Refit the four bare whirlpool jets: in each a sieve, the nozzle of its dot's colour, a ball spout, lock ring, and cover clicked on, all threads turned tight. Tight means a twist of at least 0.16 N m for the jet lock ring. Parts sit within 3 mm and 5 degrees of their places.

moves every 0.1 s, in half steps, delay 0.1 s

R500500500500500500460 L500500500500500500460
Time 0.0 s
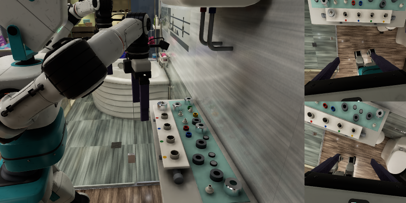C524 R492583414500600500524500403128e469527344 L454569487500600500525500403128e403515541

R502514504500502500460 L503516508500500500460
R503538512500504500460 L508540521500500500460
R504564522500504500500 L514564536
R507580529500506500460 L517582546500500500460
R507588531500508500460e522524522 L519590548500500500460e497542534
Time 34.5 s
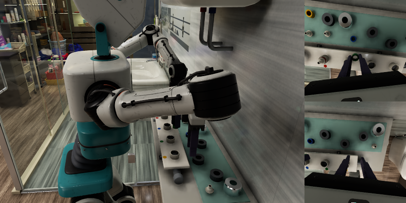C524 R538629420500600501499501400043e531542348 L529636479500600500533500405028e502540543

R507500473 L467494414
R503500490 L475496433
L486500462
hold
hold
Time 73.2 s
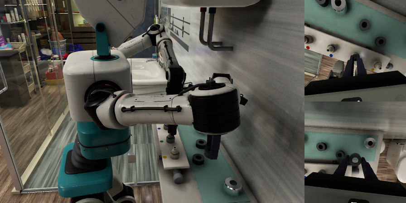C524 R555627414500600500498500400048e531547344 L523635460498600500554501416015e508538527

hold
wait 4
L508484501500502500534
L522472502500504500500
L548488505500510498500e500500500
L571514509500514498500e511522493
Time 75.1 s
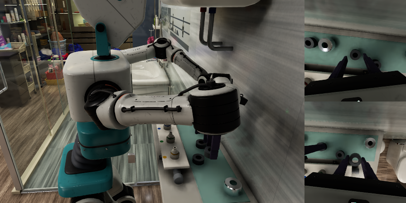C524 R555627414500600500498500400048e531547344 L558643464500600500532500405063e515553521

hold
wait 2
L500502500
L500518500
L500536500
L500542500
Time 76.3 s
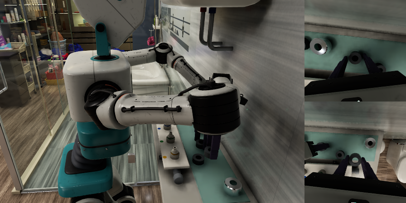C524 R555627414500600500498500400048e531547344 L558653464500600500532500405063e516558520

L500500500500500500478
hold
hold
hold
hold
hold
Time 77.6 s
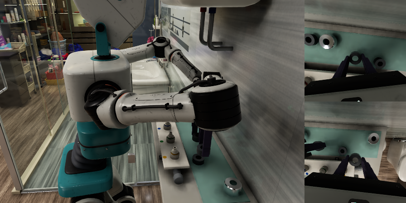C524 R547627419500600500498500400048e532545346 L552643468501600500532500405048e513550526

R419498544 L423436544e453448564
R422504540 L421440546
R430512537 L417448548
R455530524e516498540 L415470550
R485540509 L421496548
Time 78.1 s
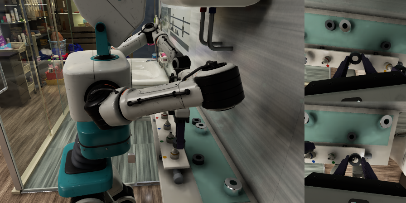C524 R526627430501600500498500400048e537541358 L531627480501600500532500405048e499537544

R498528500 L449530529
L481552510
L498540502
R502500500
hold
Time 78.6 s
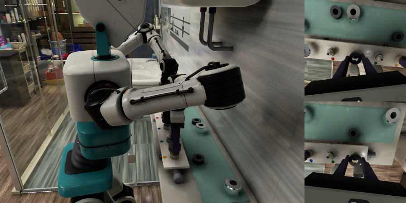C524 R524633431500600500498500400048e538542361 L520633486499600500532501405048e495539552

hold
hold
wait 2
R500508500 L500510500e503498494
R500516500 L500518498
R500518500 L500518500
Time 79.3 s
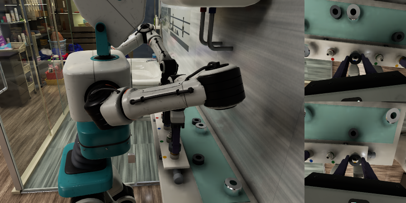C524 R524634431500600500498500400048e538543361 L520634486500600500532500405048e495539551

R500514500 L500514500
R500512498 L500510500
R500508498 L500508500
R500504500
hold
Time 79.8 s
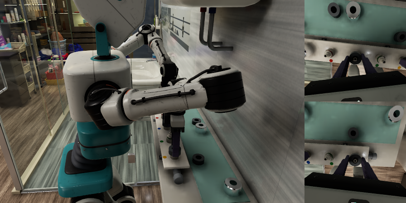C524 R524637431500600500498500400048e539545362 L520637486500600500532500405048e496540551

hold
R500502500498542500500 L500502500500542500500
R500502500500584500500e497488506 L500502500500584500500
R500502500500602502500 L500502500500600500500e501512506
R500502500500604502500 L500502500500602500500
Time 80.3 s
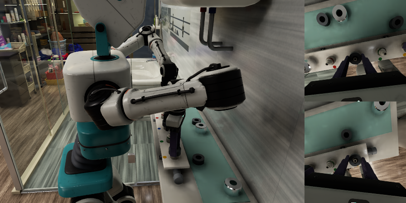C524 R524637431500600500459500409048e539544362 L520637486500600500493500400048e496542551

R500502500500602500500 L500502500500602500500e499510508
R500502500500602502500 L500502500498602500500
R500502500500604502500 L500502500500602500500
R500502500500604502500e497490506 L500502500500602500500e502510504
R500502500500602502500 L500502500500602500500
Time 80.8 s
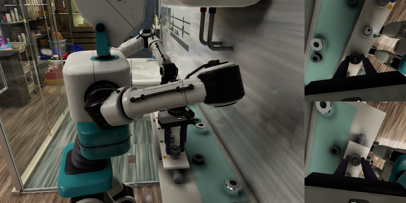C524 R524638431500600500402500482048e539542363 L520637486500600500414500448048e496545553

R502502500500602502500 L500502500500602500500
R502502500500602502500e497490506 L500502500500602500500e500508502
R502502500500602502500 L500502500500602500500
R502502500502604502500 L500502500500602502500
R502502500502604502500e496490502 L498502500500602500500e500508502
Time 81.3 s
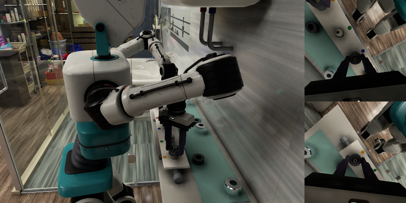C524 R524638431500600500429501570048e538538364 L520638486500600500409500541048e496548554

R502502500502602500500 L498502500500602500500
R502502500502602500500 L498502500500602500500
R504502500502602500500 L498502500500602500500e500508502
R504502500502604500500e494488503 L498502500500602500500
R504502498502604500500 L498502500500602500500
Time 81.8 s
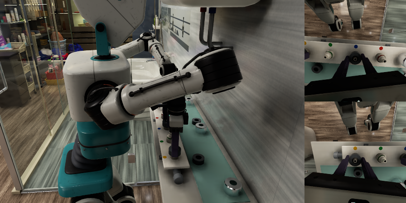C524 R523638431500600500517500599048e537536366 L520638486501600500481500598048e496550555

R504502498502598500500 L498502500502602500500
R502502498500578500500 L498502500502602500500e502506500
R502502498500556498510 L498502500500598500500
R502502498500530498509 L498502500500578500500
L498502500502554500510
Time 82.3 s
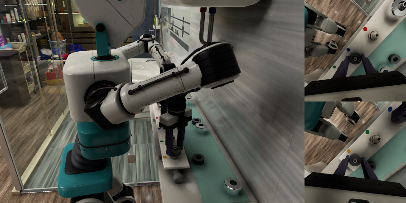C524 R524638431500600500578500563048e536533367 L520638486500600499567500574048e496553556

R502502498 L498502500502528500509e502496496
L500502500500510500500
hold
hold
L500500500
hold
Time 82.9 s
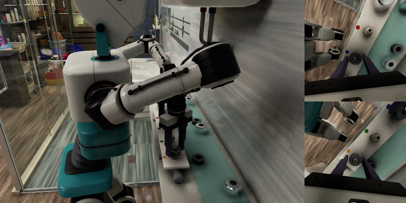C524 R524638431500600500579500562057e536533367 L520638486500600500580500561057e496553555

hold
R500500500500454500500e502504498 L500500500500454500500
R500500500500410500500 L500500500500408500500
R500500500500392500500e505512492 L500500500500392500500
R500500500500392500500 L500500500500392500500
R500500500500392500500 L500500500500390500500e501488494
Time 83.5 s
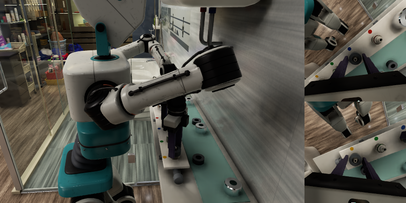C524 R524638431500600500536500593057e537535366 L520638486500600500537500593057e496552555

R500502500500390500500 L500500500500390500500
R500500500500390500500e502510496 L500500500500390500500
R500500500500390500500 L500500500500392500500
R500500500500392500500 L500500500500392500500e501488494
R500500500500392500500 L502500500500390500500
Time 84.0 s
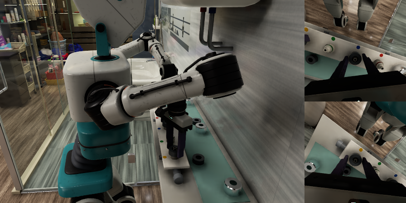C524 R524638431500600500438500579057e538538365 L520638486500600500440500580057e496550555

R502500500500390500500e502508496 L500500500500390500500
R500500500500390500500 L500500500500390500500
R500500500500392500500 L500500500500392500500e501486494
R500500500500392500500 L500500500500392502500
R500500500500390500500e502508496 L500500500500390502500
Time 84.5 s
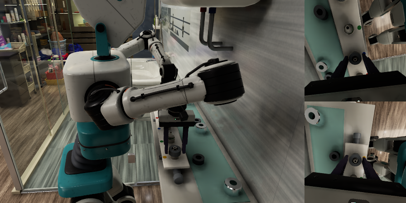C524 R524638431500600500400500499057e539541363 L520638486501600500400501499057e496547554

R498502500500390500500 L500500500500390500500
R500500500500392500500e502506498 L500500500500392500500e499484494
R500500500500392500500 L500500500500392500500
R500500500500390500500 L500500500500390500500
R500500500500390500500e500506498 L498500500500390500500e499488494
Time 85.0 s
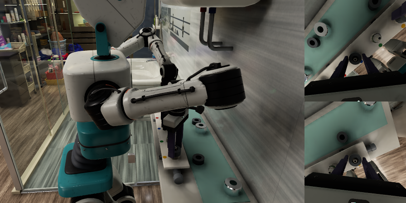C524 R524638431500600500458500409057e539544363 L520638486500600500458500409057e496544552

R500500500500390500500 L498500500500392500500
R500500500500390500500 L500500500500392500500e499484492
R500500500500392500500 L500500500500390500500
R500500500500392500500e502504500 L500500500500390500500
R500500500500390500500 L500500500500392500500
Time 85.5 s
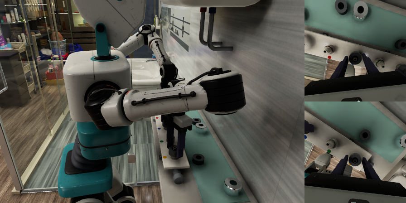C524 R524638431500600500557500418057e540546362 L520638486500600500556500417057e496540550

R500500500500394498500 L500500500500396500500e499484492
R500500500500418498500 L500500500500416500500
R500500500500444500500 L500498500498444500500
R500500500500472500500 L500500500498472500500
R500500500500492500500 L500502500500490500500
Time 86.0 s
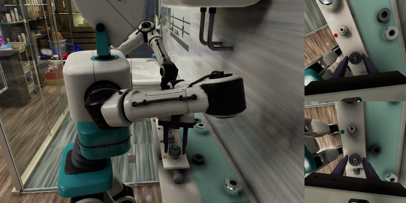C524 R524638431500600500599500487057e540548361 L520638486500600500599500485057e496537549

L500500500
R502500500500500500484 L500500500500502500484
hold
hold
hold
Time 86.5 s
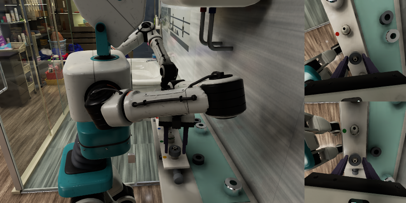C524 R524638431500600500600500491057e540548361 L520638486500600500599500489048e496537549

hold
hold
L500500500500500500490
hold
R502500500500500500490
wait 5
R502500500500546500500e498490504 L500500500500546500500e500502500
R502500500500592500500 L500500500500590500500
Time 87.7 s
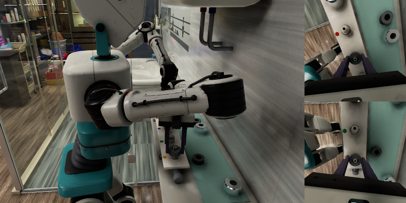C524 R524638431500600500600500491048e540548361 L520638486500600500599500489048e496537549

R502500500500610500500 L500500500500606500500
R502500500500610500500e500492504 L500500500500608500500e501516506
R502500500500610500500 L500500500500610500500
R502500500500610500500e498490504 L500500500500610500500
R502500498500612500500 L500500500500610500500
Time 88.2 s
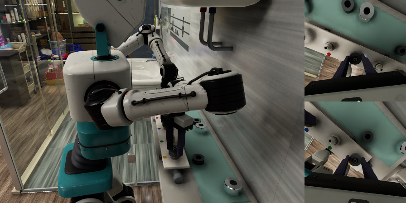C524 R524638431500600500551500414048e540546362 L520638486500600500550500413048e496541551

R502500498500612500500 L500500500500608500500e502510504
R502500500500610502500 L500500500500608500500
R502500500500610500500e498488504 L500500500500610500500
R502500500500612500500 L500500500500610500500e499510506
R502500498500612500500 L500500500500610500500
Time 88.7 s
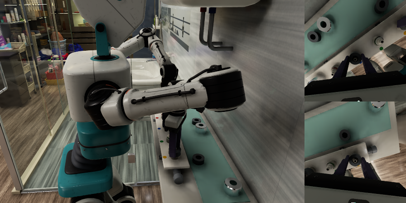C524 R524638431500600500452500412048e539544363 L520638486500600500451500413048e496545553

R502500498500610500500 L500500500500608500500e499508506
R502500498500610500500 L500500500500608500500
R502500498500610500500e495486506 L500500500500610500500
R502500498500610502500 L500500500500610500500e500508504
R502500498500610502500 L500500500500608500500
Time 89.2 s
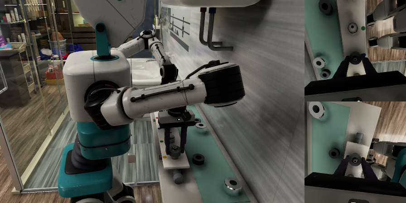C524 R524638431500600501400500496048e539541363 L520638486500600500400500496048e497548554

R502500498500610502500 L500500500500608500500e500508504
R500500498500610502500 L498500500500610500500
R500500500500610502500 L498500500500610500500e500506502
R502500500500612502500 L498500500500610500500
R502500500500612502500e496486504 L498500500500608500500
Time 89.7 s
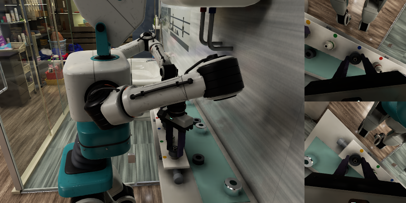C524 R524639431500600500445500583048e538539365 L520639486500600500445500584048e497550554

R502500500500610500500 L498500500500608500500
R502500500500608498500 L498500500500610500500e500504500
R502500500500608498500 L498500500500610500500
R502500500500606500500e495488506 L498500500500604500500
R502500500500584500500 L498500500500582500500
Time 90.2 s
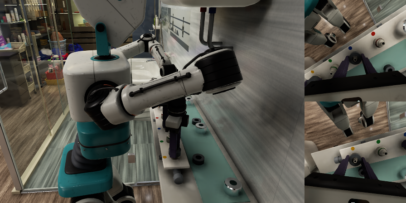C524 R524639431500600500543500590048e537536366 L520639486500600500543500590048e497552555

R502500500500556498510 L498500500500558500510
R502500500500530498509 L498500500500530500509
hold
hold
L500500500
